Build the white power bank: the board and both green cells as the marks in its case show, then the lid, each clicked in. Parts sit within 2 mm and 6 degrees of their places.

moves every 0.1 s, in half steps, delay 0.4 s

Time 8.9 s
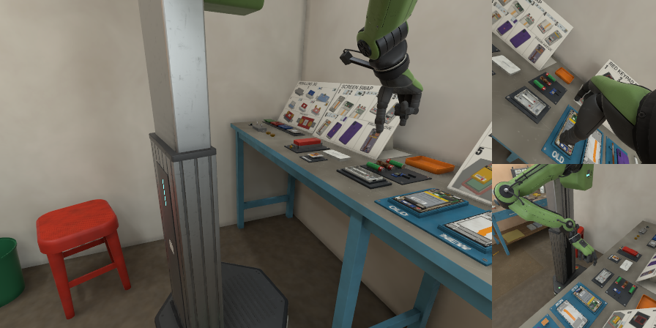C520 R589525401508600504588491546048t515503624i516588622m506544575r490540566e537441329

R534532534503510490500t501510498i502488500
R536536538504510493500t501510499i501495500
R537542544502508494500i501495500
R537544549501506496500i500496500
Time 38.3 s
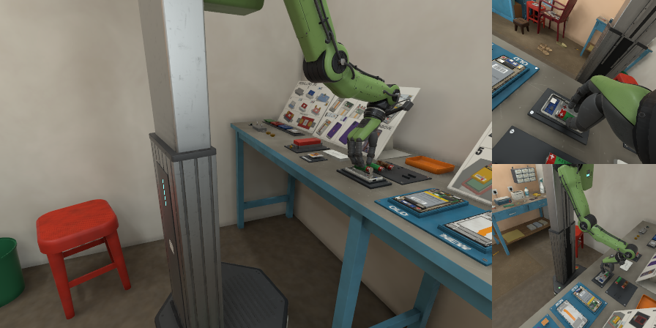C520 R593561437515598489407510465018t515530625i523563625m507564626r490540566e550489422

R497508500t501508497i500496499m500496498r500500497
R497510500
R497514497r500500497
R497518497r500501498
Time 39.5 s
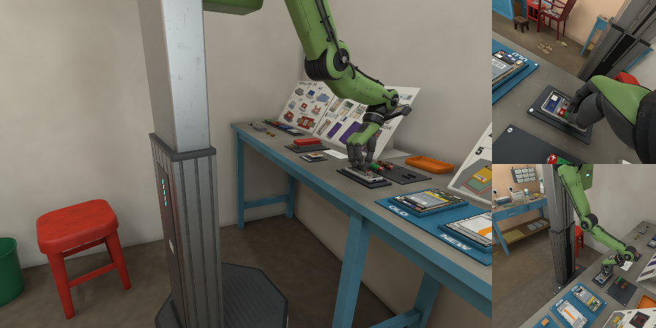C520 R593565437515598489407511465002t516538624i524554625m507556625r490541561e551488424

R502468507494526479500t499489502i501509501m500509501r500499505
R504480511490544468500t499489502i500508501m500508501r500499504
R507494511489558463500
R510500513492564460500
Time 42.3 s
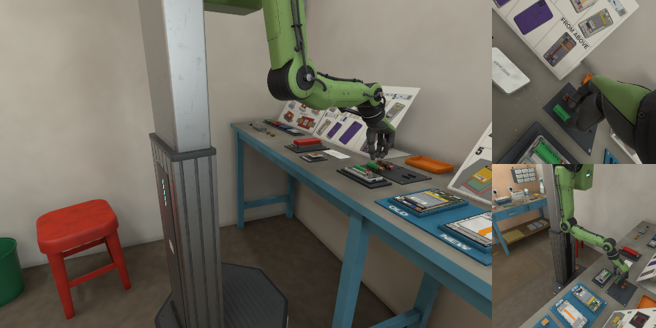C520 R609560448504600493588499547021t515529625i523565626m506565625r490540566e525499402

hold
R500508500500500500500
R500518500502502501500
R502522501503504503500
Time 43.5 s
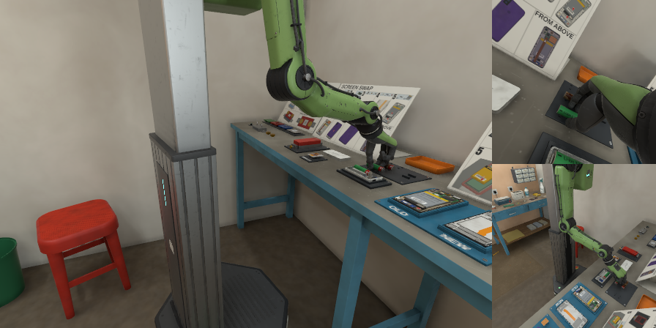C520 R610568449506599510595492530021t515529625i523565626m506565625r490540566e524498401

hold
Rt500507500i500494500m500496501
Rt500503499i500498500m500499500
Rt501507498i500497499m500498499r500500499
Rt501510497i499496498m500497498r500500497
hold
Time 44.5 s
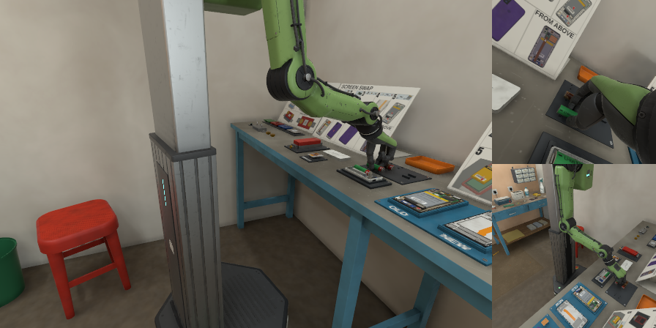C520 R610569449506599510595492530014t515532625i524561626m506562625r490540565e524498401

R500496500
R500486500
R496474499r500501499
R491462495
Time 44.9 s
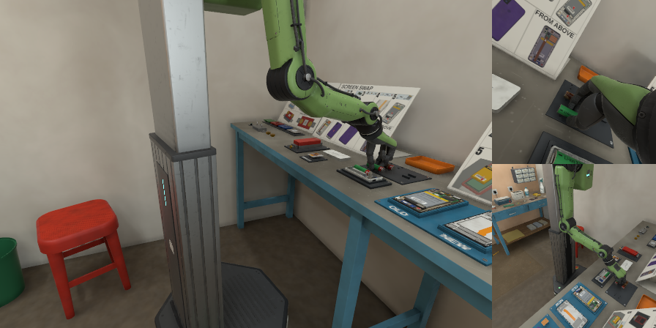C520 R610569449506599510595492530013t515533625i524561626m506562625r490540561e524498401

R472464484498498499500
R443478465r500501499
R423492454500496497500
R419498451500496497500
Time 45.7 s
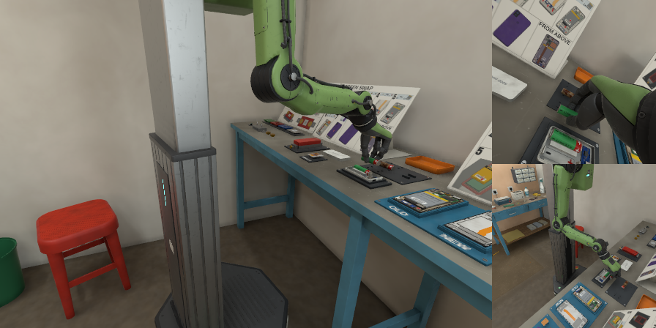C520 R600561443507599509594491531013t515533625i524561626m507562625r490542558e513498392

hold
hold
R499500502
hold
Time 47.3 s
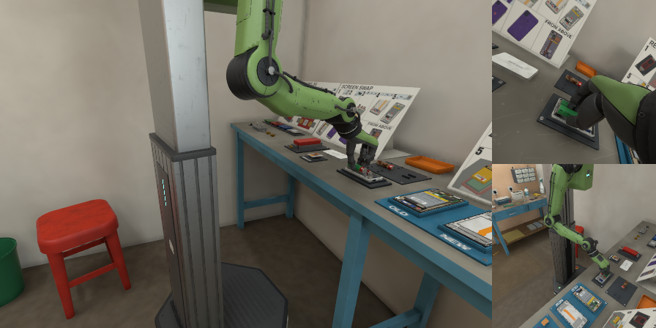C520 R587564436507599512595490530013t515533625i524561626m507562625r490542557e503496384

Rt501505499i499497499m500498500
Rt500499500i500499500m500499500
Rt500499500i500502500m500502500
Rt500498500i500503500m500503500
Rt500498500i500503500m500504500
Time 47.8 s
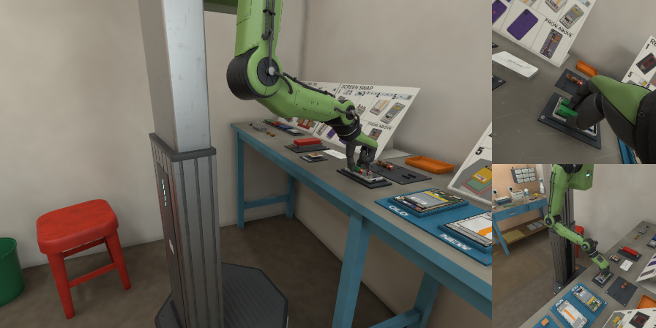C520 R587565436507599513595489530013t515533625i524561626m507562625r490542557e503496384

hold
hold
Rm500503501
hold
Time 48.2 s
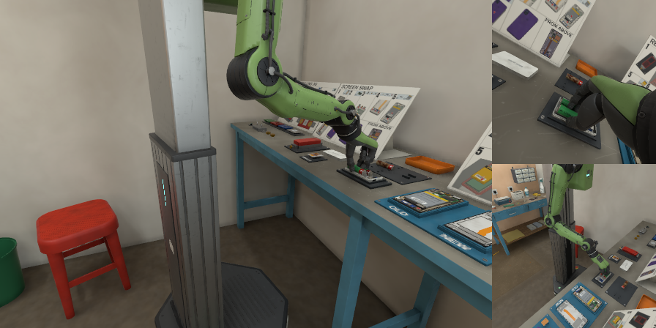C520 R587565436507599513595490530017t515531625i524562626m507563625r490542557e503496384

hold
R502496501m500503501
R502488501
R499484502500498497500
R496484505499494494500m500498500r500499504
R496488505499494494500m500497500r500499505
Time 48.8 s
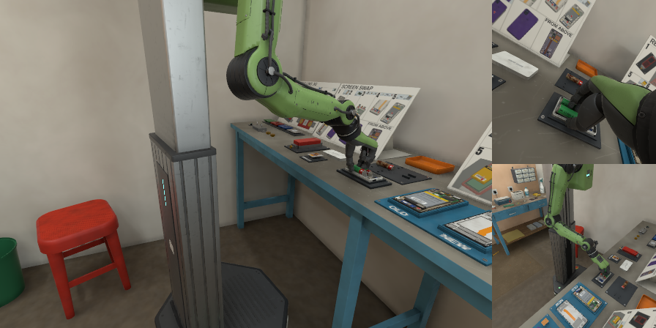C520 R587565436507599513595490530020t515529625i524564626m506564625r490542557e503496384

R497494503r500499506
Rt500501500r500499505
hold
Rt500501499
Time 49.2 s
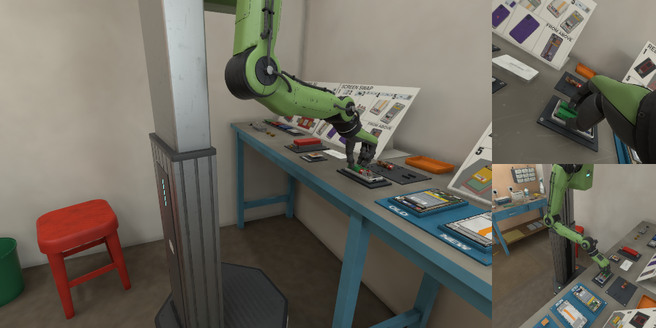C520 R587562436509599513594487532021t515529625i524564626m506566625r490541560e502496383

Rt500507499i500493499m500495500r500500501
R499504502
R499508502t500505500i499494500m500495500
R500508500t501500500i499500500m500499500
R500508500t501507498i499496499m500495498r500500499
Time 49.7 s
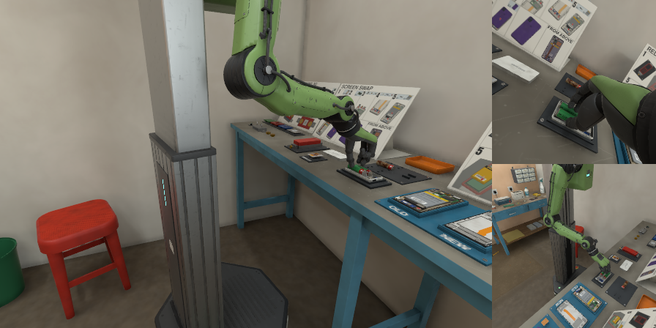C520 R587562436510599513594487533019t515530625i524564626m506564625r490540566e501495383

R500508500t500502500i500498500m500497500r500501500
R498512499t500506498i500497499m500497499r500500499
R497516500r500500498
R496518499t500506498i500497499m499496498
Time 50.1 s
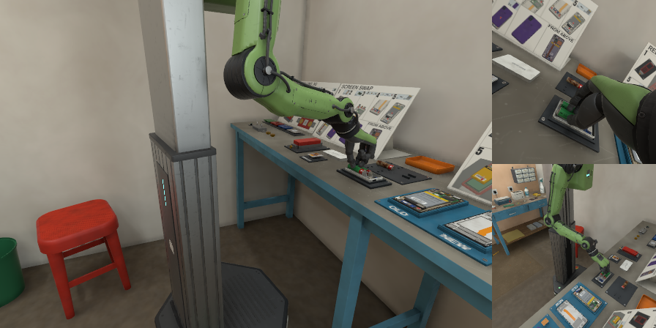C520 R587563436510599513594487533007t515536624i524557626m506559625r490540566e501496384

R497520497m499494498r500500498
R497520497r500501498
hold
hold
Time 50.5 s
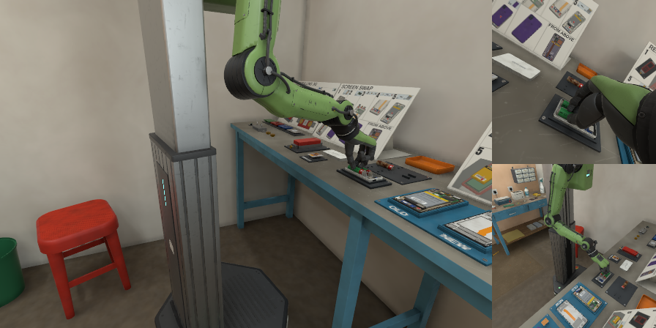C520 R587564437510599513593486533003t516538623i523555625m507558625r490540565e502496384

R497498497499500502500t500503499m500496498
R497482497t500501500i500499500m500499500
R498466499497498500500t500499500i500501500m500501500
R499460502t500492501i500508501m500507501r500499501
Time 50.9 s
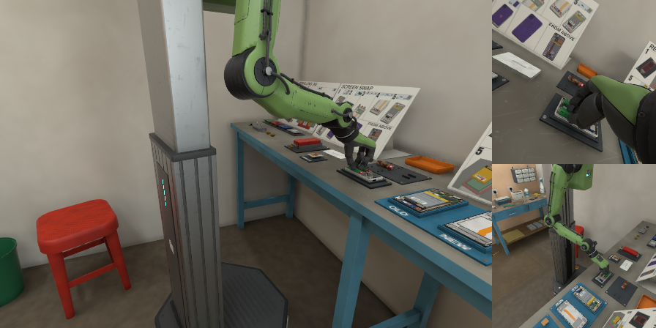C520 R587565437511598514593485533002t515539623i524555625m506558625r490541562e502496385

R499474502t500483501i500515500m500515500r500499503
Rt500476501i500520500m500518500
Rt500476501i500523500m500520500r500500502
Ri500517500m500515500r500500501
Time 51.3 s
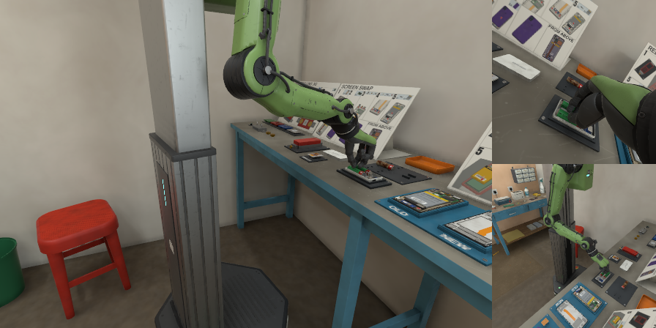C520 R587562436510599513593486533000t515540623i524554625m506557625r490541562e501495383

Rm500508500r500500501
Rt500496500i499506501m500501499
Rt500492500i497510501m499483492
Rt500485500i494513501m499467475
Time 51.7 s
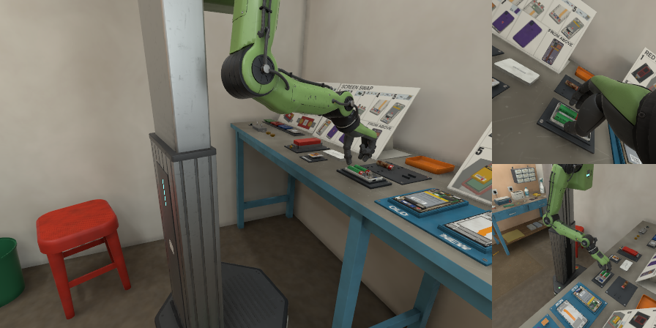C520 R586559436510599512593486534044t515517624i524576625m506576626r490540565e500495382

Rt500482498i494515498m500465459
Rt500486498i494511497m500478460
Ri498506498m500492476
Ri498505498m501498493
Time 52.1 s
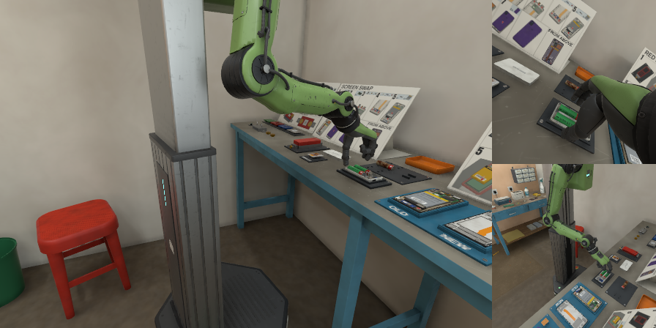C520 R586559436510599512593486534062t515507625i523589626m506579623r490540566e500495382

Rm501500497
hold
B500500508
B500500520
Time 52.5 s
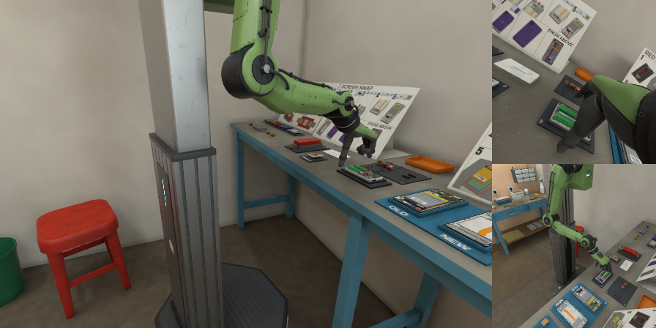C520 R587559436510599512593486534070t515488623i516603625m506544578r490540566e500495382

B500500529
B500500525
hold
hold
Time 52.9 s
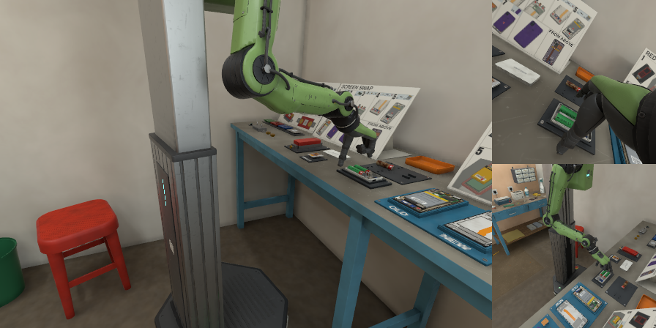C520 R586559438510599512593486535071t515487623i515603624m506544575r490540566e500495382

hold
R502500525503502503500t500507502i500493501 B500500500
R505500556506504508500t500512502i500488501
R509500586508506512500t500513501i500489500
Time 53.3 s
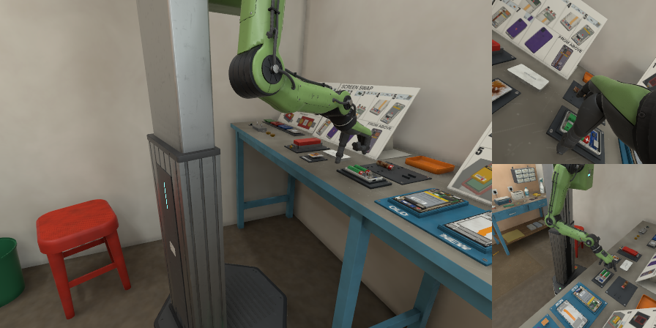C520 R586559444509599513590486540071t515487623i515603624m506544575r490540566e504495384

R509500601510504516500t500511500
R510500610510502516500t500509499
R509500611510500516500t500504500i500496500
R509502611510498513500t500501500i500499500
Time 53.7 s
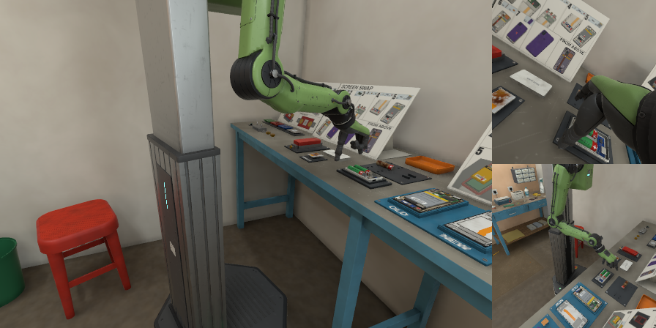C520 R587559451506599516592488538057t515496625i515593627m506544575r490540566e504497389

R508506606508496512500t500508500i500490500m500500499r500500499
R506518578504496508500t500503500i500498500r500500501
R503528547502496504500t500509500i500491500r500500499
R500522518t500498500i500503500r500500501
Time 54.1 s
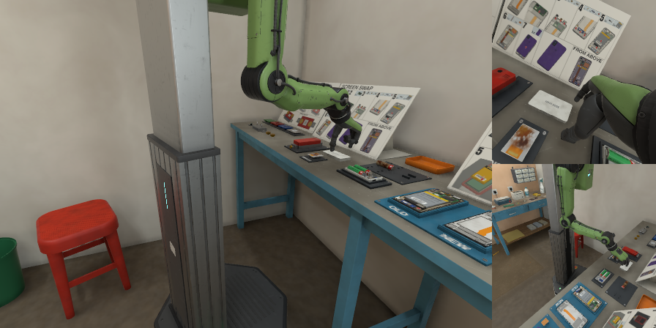C520 R588559475495597522593497536045t515506624i515588625m506544575r490540566e510499408

R499508504m500500501
hold
Ri500501500
R500502497
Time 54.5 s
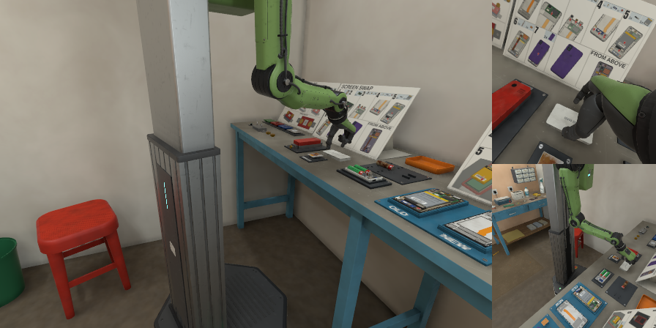C520 R589563489489596525592501539035t515512625i515581625m507544574r490540566e516498422

R502512491500502500500
R504520483500504500500
R504522485500504500500
R502522491
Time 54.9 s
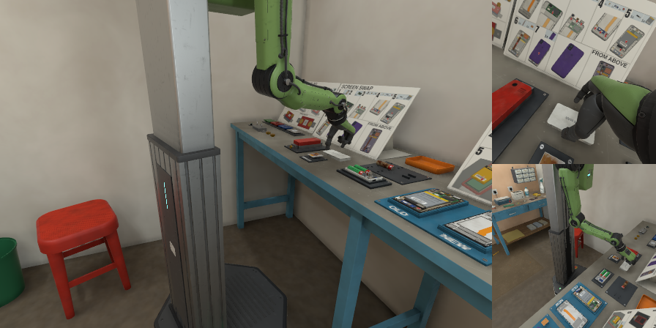C520 R589564489489596525592500539041t515509624i515585625m506544575r490540566e517498422

R501520498
R500518500
R500510500
hold
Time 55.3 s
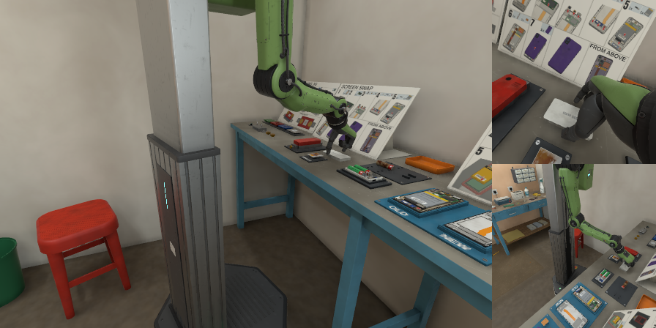C520 R589568486490596525593500537041t515509625i515585625m506544575r490540566e517499421

hold
Rt500508500i500492500
Rt500502500i500498500m500500499r500500499
Rt500507500i501494500m500500497r500500498
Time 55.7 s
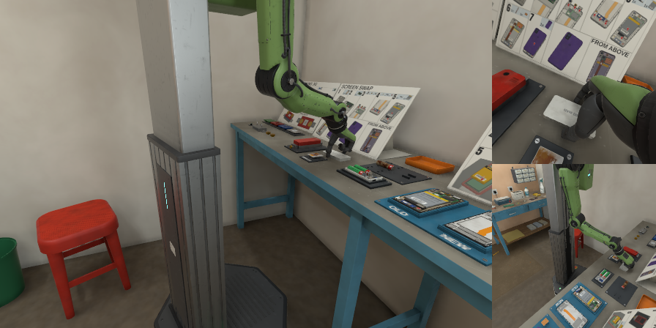C520 R590570486490596525593500537041t515508624i515585625m506544575r490540566e519498421

Rt500509499i501492499r500500497
Rm500500497r500500497
Rt500509499i500492499m500500497r500500497
Rt500509499i500492499m500500497r500500497
Rm500500497r500500497
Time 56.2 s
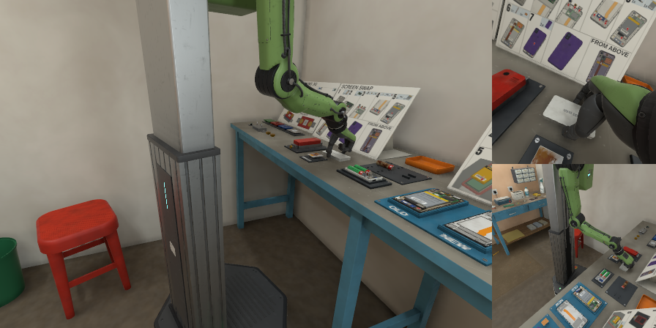C520 R590570486490596525593500537035t516512625i515581626m507544574r490540566e519498421

Rm500500497r500500497
R500496500m500500497r500501497
R500486500
R500466500m500500497r500501498
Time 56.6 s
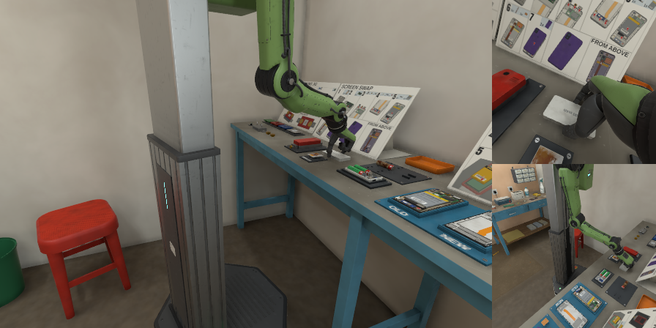C520 R589571486490596525593500537032t515514624i515579625m507544569r490540561e519498421

R500444500502502501500
R500434497493492499500
R500434487478472495500i501491499m500501498r500501499
R501450477465454492500
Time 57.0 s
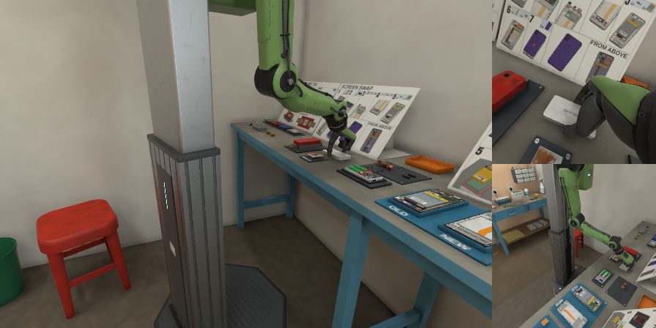C520 R590569486490596525593500537032t515514624i515579625m507544566r490541558e518499421

R500474472458444491500
R500494469457438493500
R498500467457434493500
R497500466460432495500
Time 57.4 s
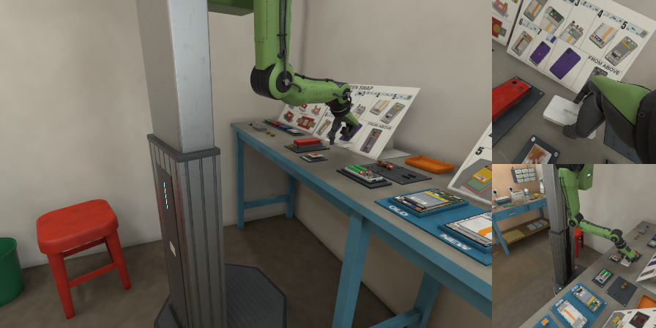C520 R590555484490598514588502548032t515514624i515579625m507544563r490542556e516499420

R497500463461432496500
R497500463466432497500
R497502463467430499500
R498502462467428502500
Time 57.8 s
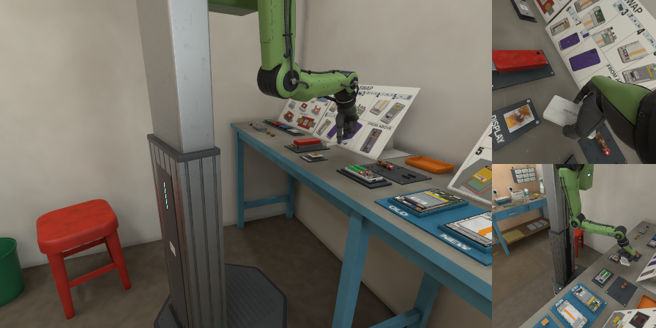C520 R590554476497598480558518579032t515514624i515579625m507545562r490543556e520498421

R496502461471428504500
R495502459472428505500
R496502458474428507500
R497502456477426509500
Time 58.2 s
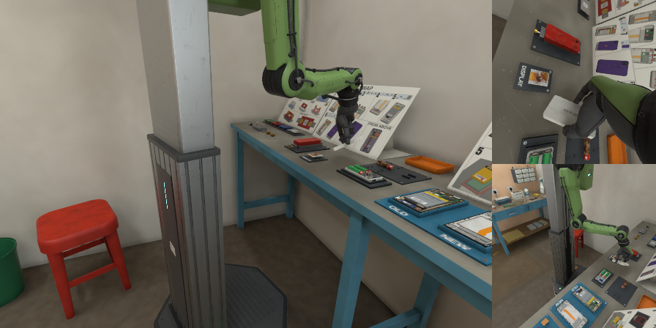C520 R590554467515590459515539591032t515514624i515579625m507545562r490543556e523498422

R497500456478426511500
R499500455478426513500
R499500455482426516500
R502500454483426517500
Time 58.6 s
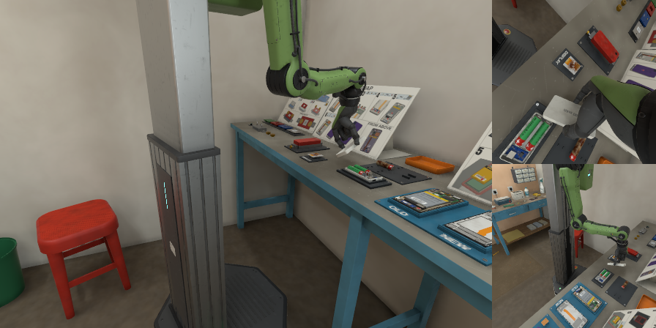C520 R590554458535582456467555576032t515514624i515579625m507545562r490543556e526498421

R500500453485426518500
R501500452486428523500
R504498451487428525500
R505504457486434533500
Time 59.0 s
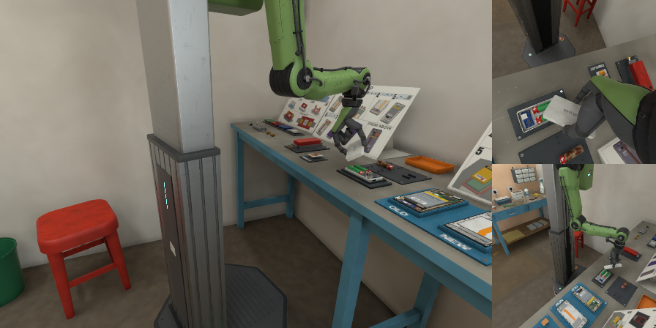C520 R590554450549581467429559539032t515514624i515579625m507545562r490543556e528498418

R505512463484446541500
R509518474484462544500
R510522485485480540500
R506522492486492533500
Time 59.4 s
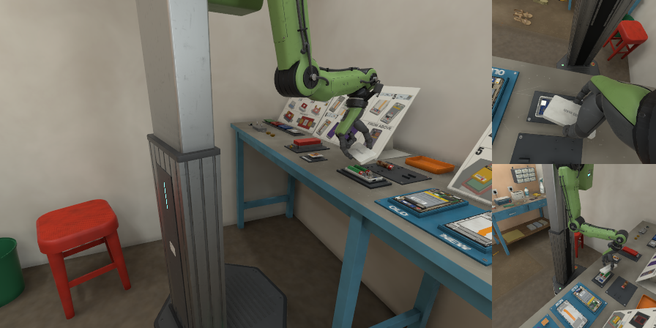C520 R590554440547587485412546490032t515514624i515579625m507545562r490543556e530498414

R504520498488498527500
R502516501491502521500
R500512503493502515500
R500506500495502509500
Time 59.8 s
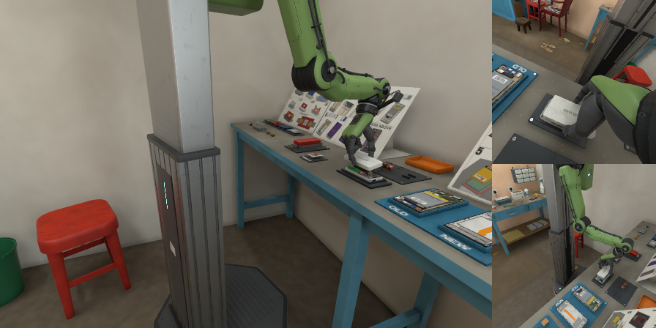C520 R591559435523596484408516465032t515514624i515579625m507545562r490543556e542495418

R500502500
hold
hold
hold
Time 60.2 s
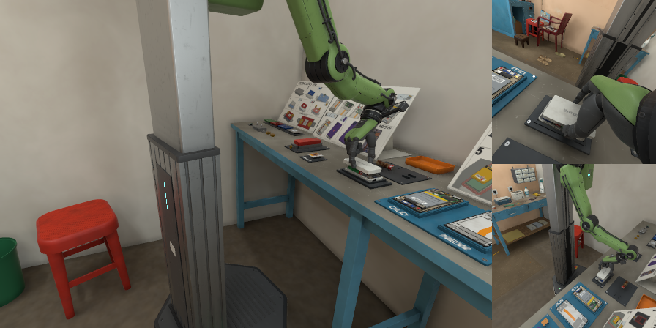C520 R591562435509597477406501465032t515514624i515579625m507545562r490543556e552489425

hold
hold
hold
hold
R503502497
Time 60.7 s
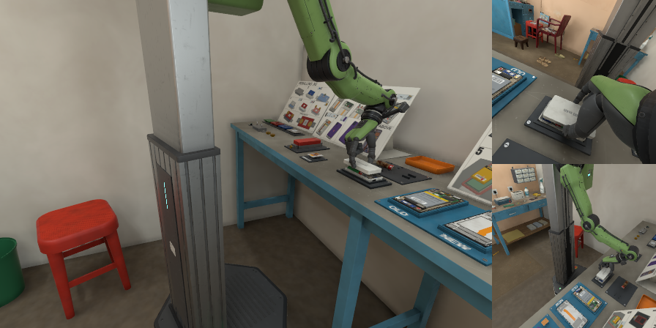C520 R591562435509597477406500466032t515514624i515579625m507545562r490543556e553489426

R505506494498502499500
R506508492
R505508494
R504506495
R501506498
R498506499
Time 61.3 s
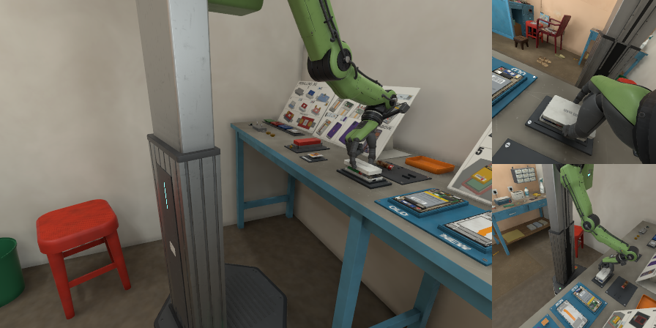C520 R591563434509597476406500466032t515514624i515579625m507545562r490543556e553488426

R500506500
R500506500
hold
R500502500
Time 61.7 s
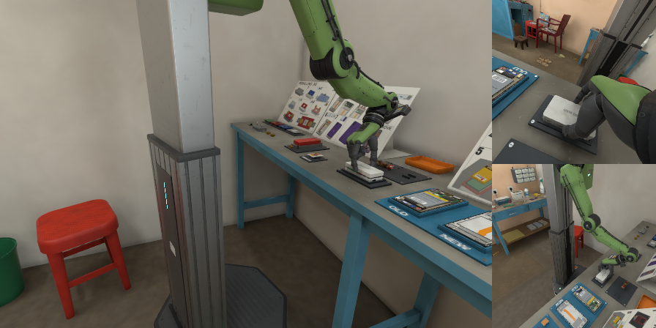C520 R592564433509597476406500466032t515514624i515579625m507545562r490543556e555487426

R500502500
hold
hold
Rt500507500i501494500
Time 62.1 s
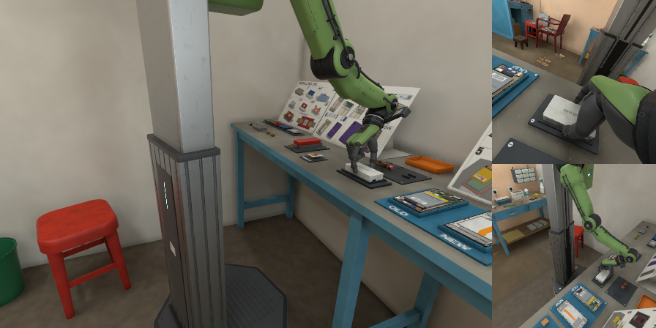C520 R592565433509597476406500466032t515514624i515579625m507545562r490543556e555487426

Rt500502500i500498500
Rt500499500i500501500
Rt500498500i500502500
Rt500497500i500503500
Rt500496500i500504500
Rm500500502r500499501
Rm500499506r500499505
Rm500498507r500499505
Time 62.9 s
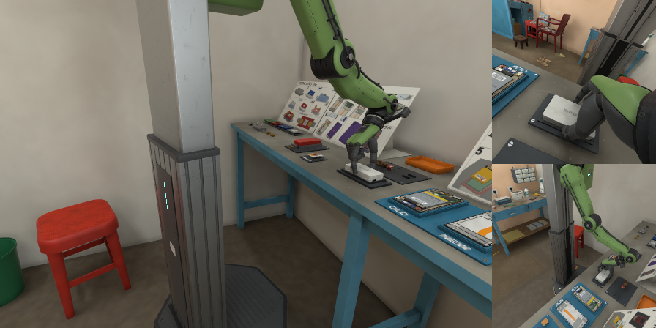C520 R592566433509597476406500466035t515512624i515581625m507545562r490543556e555487426

Rm500499507r500499506
Rm500500506r500499505
Rr500499504
hold
